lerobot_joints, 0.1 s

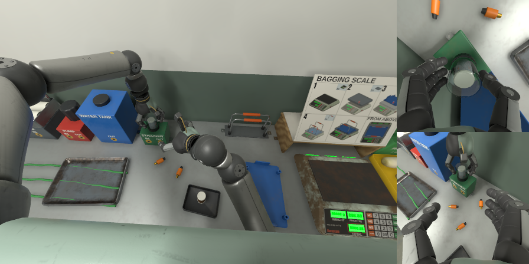R joints 1 -2 -35 130 -29 -79 112, 451 112 1033, 58 54 -62, 68 -73 0, 89, tips 0 -55 145, 23 53 147, 0 53 146, -23 53 147. L joints 91 34 -109 74 -72 6 87, 611 261 917, 0 -1 -100, -71 70 -1, 60, tips 0 40 145, 23 -38 146, 0 -38 146, -23 -38 147. Torso joints 798. Base. Head 3 54. Camera 128 5 1514, 58 3 -81, 5 -100 0
{"right_j1.pos": 1.1, "right_j2.pos": -2.5, "right_j3.pos": -35.1, "right_j4.pos": 129.6, "right_j5.pos": -28.5, "right_j6.pos": -78.8, "right_j7.pos": 112.3, "right_grip.pos": 71, "right_thumb_x.pos": 0.0, "right_thumb_y.pos": -54.6, "right_thumb_z.pos": 144.9, "right_index_x.pos": 23.0, "right_index_y.pos": 52.6, "right_index_z.pos": 146.6, "right_middle_x.pos": 0.0, "right_middle_y.pos": 52.5, "right_middle_z.pos": 146.4, "right_ring_x.pos": -23.0, "right_ring_y.pos": 52.6, "right_ring_z.pos": 146.5, "left_j1.pos": 91.3, "left_j2.pos": 33.7, "left_j3.pos": -108.9, "left_j4.pos": 74.4, "left_j5.pos": -72.3, "left_j6.pos": 6.2, "left_j7.pos": 86.8, "left_grip.pos": 48, "left_thumb_x.pos": 0.0, "left_thumb_y.pos": 40.1, "left_thumb_z.pos": 144.6, "left_index_x.pos": 23.0, "left_index_y.pos": -37.5, "left_index_z.pos": 146.0, "left_middle_x.pos": 0.0, "left_middle_y.pos": -37.9, "left_middle_z.pos": 146.3, "left_ring_x.pos": -23.0, "left_ring_y.pos": -37.9, "left_ring_z.pos": 146.9, "t1.pos": 797.5, "forward.pos": 0.0, "left.pos": 0.0, "turn_left.pos": 0.0, "pan.pos": 3.0, "tilt.pos": 54.0}

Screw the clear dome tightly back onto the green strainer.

{"right_j1.pos": 1.2, "right_j2.pos": -2.3, "right_j3.pos": -35.2, "right_j4.pos": 129.5, "right_j5.pos": -28.5, "right_j6.pos": -78.7, "right_j7.pos": 112.5, "right_grip.pos": 72, "right_thumb_x.pos": 0.0, "right_thumb_y.pos": -54.7, "right_thumb_z.pos": 144.8, "right_index_x.pos": 23.0, "right_index_y.pos": 53.2, "right_index_z.pos": 146.5, "right_middle_x.pos": 0.0, "right_middle_y.pos": 52.6, "right_middle_z.pos": 146.3, "right_ring_x.pos": -23.0, "right_ring_y.pos": 52.7, "right_ring_z.pos": 146.4, "left_j1.pos": 91.2, "left_j2.pos": 33.9, "left_j3.pos": -108.8, "left_j4.pos": 74.7, "left_j5.pos": -72.3, "left_j6.pos": 5.9, "left_j7.pos": 113.0, "left_grip.pos": 47, "left_thumb_x.pos": 0.0, "left_thumb_y.pos": 40.2, "left_thumb_z.pos": 144.6, "left_index_x.pos": 23.0, "left_index_y.pos": -37.8, "left_index_z.pos": 146.1, "left_middle_x.pos": 0.0, "left_middle_y.pos": -38.2, "left_middle_z.pos": 146.1, "left_ring_x.pos": -23.0, "left_ring_y.pos": -37.8, "left_ring_z.pos": 147.0, "t1.pos": 798.4, "forward.pos": 0.0, "left.pos": 0.1, "turn_left.pos": 0.0, "pan.pos": 3.1, "tilt.pos": 54.0}
